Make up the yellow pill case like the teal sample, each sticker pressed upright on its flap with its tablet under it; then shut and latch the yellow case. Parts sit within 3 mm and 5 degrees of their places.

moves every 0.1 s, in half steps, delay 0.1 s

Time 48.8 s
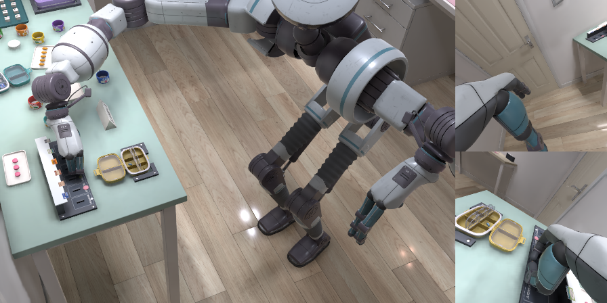C548 R400817509501600497534497406000t524546633i527570634m509555592e428758638 L595746423500600500578499563119t521514652i530370654m506370654e701765456

hold
R499498502
R499496502m500500499
R500492500
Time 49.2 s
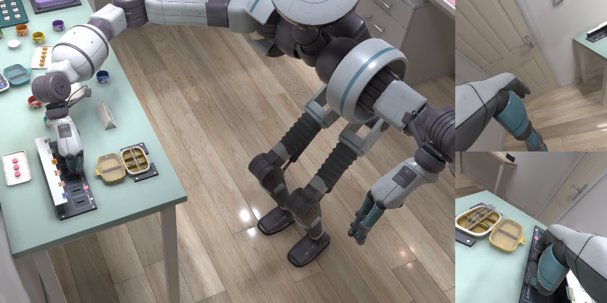C548 R400817510501600497534497406000t524545633i527569635m509555590e428757639 L595746423500600500578499563119t521514652i530370654m506370654e701765456

R500486500
R500482500
hold
R500496500
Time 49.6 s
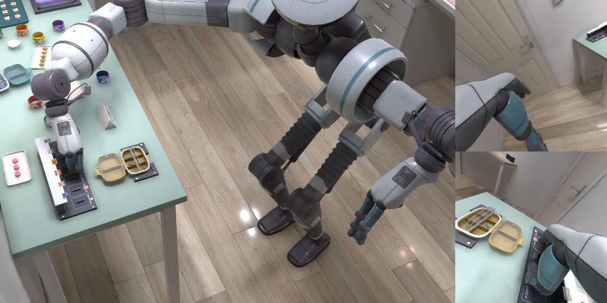C548 R400814510501600497534497406000t524545633i527569635m509555589e428757639 L595746423500600500578499563119t521514652i530370654m506370654e701765456

hold
hold
R522484510e502484517
R548466521
R577458531498500506500
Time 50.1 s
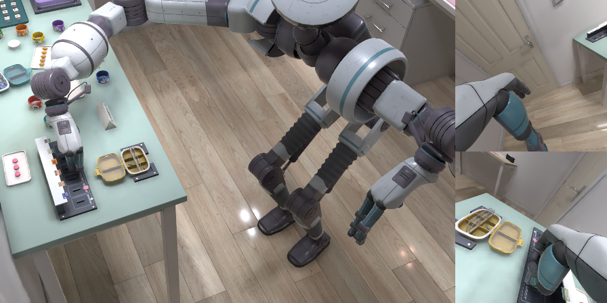C548 R403812511501600497534497406000t524545633i527569635m509555589e428754642 L595746423501600501578499563119t521514652i530370654m506370654e701765456

R597466534497500512500
R607472533496500515500i500499500e519480567
R608476531493498517500e520478563
R600484530491498520500e523484562
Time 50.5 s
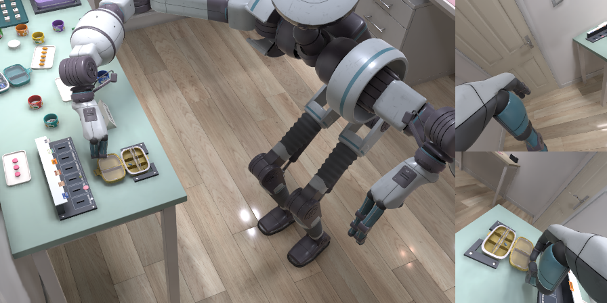C548 R421805517492600495534498406000t524545633i527569635m509555589e432750656 L595746423500600501578499563119t521514652i530370654m506370654e701765456

R589492532489500524500e524492558
R576498533490500528500e523494554
R565506530490500528500e521498547
R545516518492498521500
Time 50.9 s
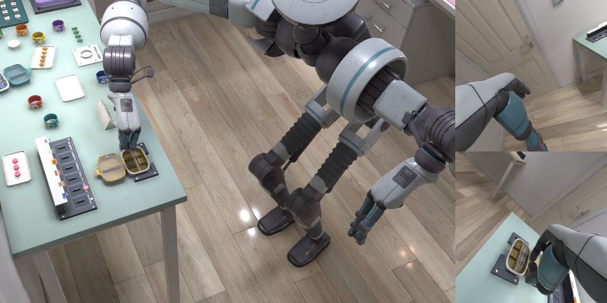C548 R438803523473596488534498406000t524545633i527569635m509555589e437749667 L595746423500600501578499563119t521514652i530370654m506370654e701765456

R525526509494498513500
R504538499
R497542497
R495536495
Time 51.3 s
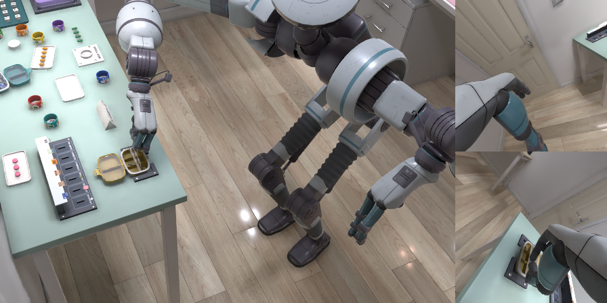C548 R442809524465593485535498406000t524545633i527569635m509555589e438751668 L595746423500600500578499563119t521514652i530370654m506370654e701765456

R495524497
hold
R498502499
hold
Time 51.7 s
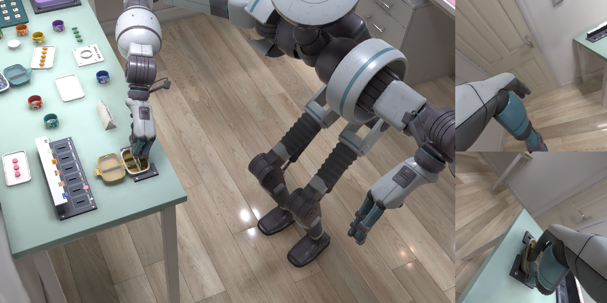C548 R441813524466593485535498406000t524545633i527569635m509555589e437753668 L595746423500600500578499563119t521514652i530370654m506370654e701765456

hold
hold
Ri500499500
Rt500499500i500501500
hold
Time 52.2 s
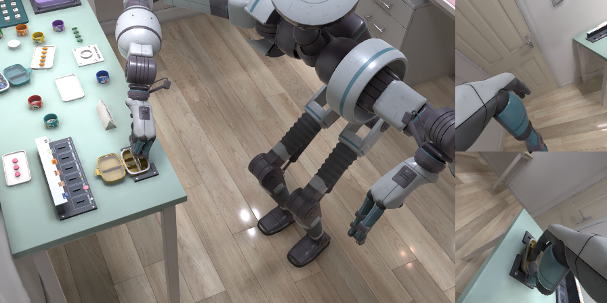C548 R441813524466593485535498406000t524545633i527569635m509555589e437753668 L595746423500600500578499563119t521514652i530370654m506370654e701765456

Rt500498500i500502500
Rt500495500i499506500m500500502
Rt500494500i499508500
Rm500500503
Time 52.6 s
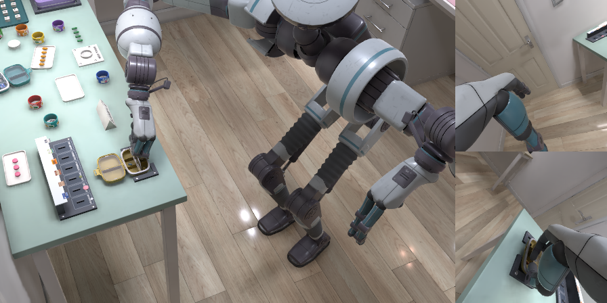C548 R441813524466593485535498406003t524541633i527574635m509554590e437753668 L595746423500600500578499563119t521514652i530370654m506370654e701765456

hold
hold
R500492500m500500501
R502474501
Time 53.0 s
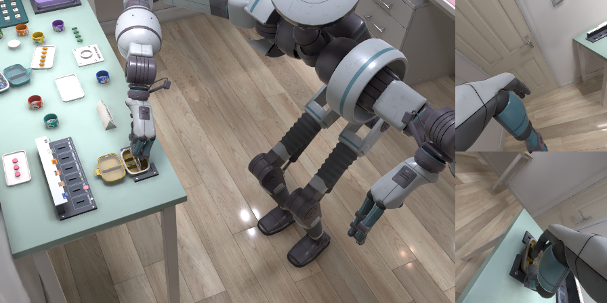C548 R441813524466593485535498406007t524538633i526578635m509554592e437752668 L595746423500600500578499563119t521514652i530370654m506370654e701765456

R500456500
R495446497501500496500e497476495
R473458487503500490500
R436480469507500481500
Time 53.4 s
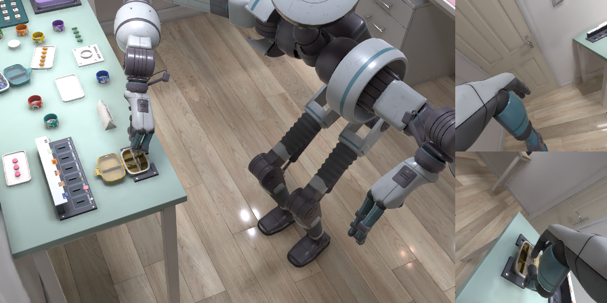C548 R439803523468594485535497406007t524538633i526578635m509554593e437749667 L596746423500600500578499563119t521514652i530370654m506370654e701764456

R410504458511500474500
R398510448512500470500
R396512448510502470500e470510418
R398512448510502470500e471510407
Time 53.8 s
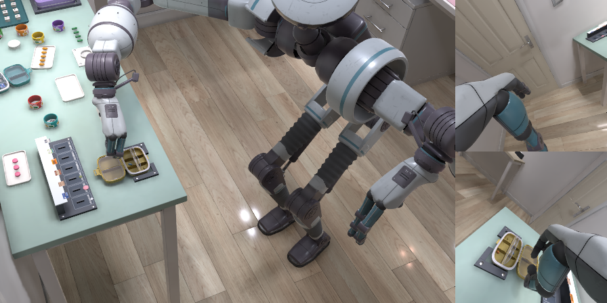C548 R421805514488599493535497406007t524538633i526578635m509554593e431750653 L595746423501600500578499563119t521514652i530370654m506370654e701765456

R406518450509500475500e476512411
R420530450506500485500e482518419
R440534459503500495500e487518432
R464528472e493514457
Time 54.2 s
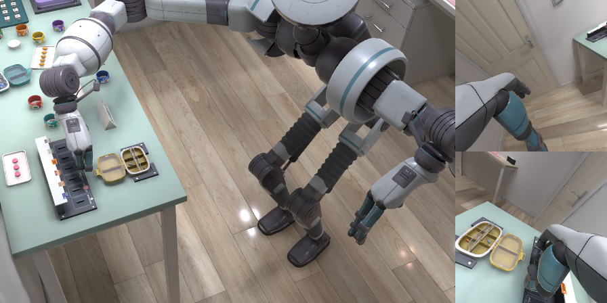C548 R405810504502600498534497406007t524538633i526578635m509554593e427754635 L595746423501600500578499563119t521514652i530370654m506370654e701765456

R481516485499502502500e497504481
Re499500496
hold
R500500500
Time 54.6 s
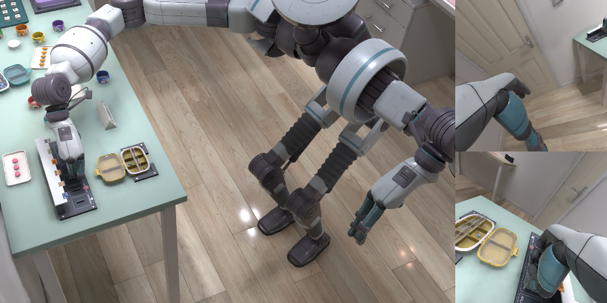C548 R403812502501600497534497406007t524538633i526578635m509554593e427754633 L595746423500600500578499563119t521514652i530370654m506370654e701765456

hold
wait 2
R504508491t501501501i500499500
R507514483
R505518481
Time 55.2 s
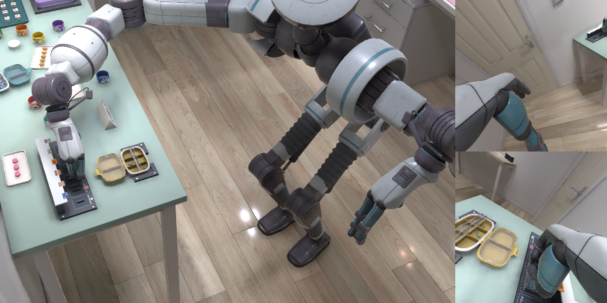C548 R403813501501600497534497406007t524539633i526578635m509554593e426755631 L595746423500600500578499563119t521514652i530370654m506370654e701765456

R501518488
R502516494
R501514498
hold
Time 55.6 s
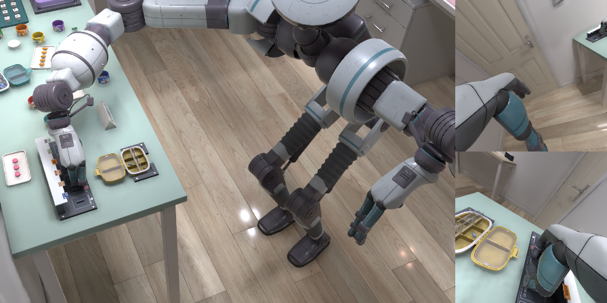C548 R404817499501600497534497406006t525539634i526577635m509554593e426757630 L595746423500600500578499563119t521514652i530370654m506370654e701765456

R500504500
hold
Rt499500500i500501500
Rt499501500i500499500
Rt500504500i501495500
Rt500504500
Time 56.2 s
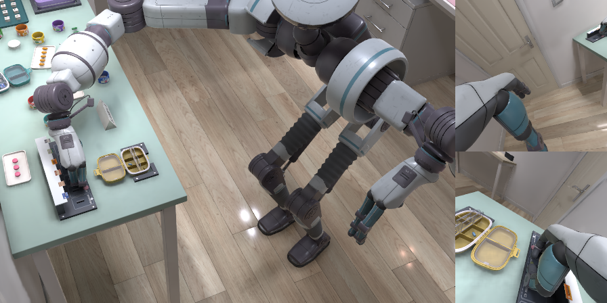C548 R404817499501600497534497406004t524540633i527576635m509554593e426757630 L595746423500600500578499563119t521514652i530370654m506370654e701765456

Rt500504500
Rt500503500i500496500
Rt500503500i500496500
Rt500503500i500496500
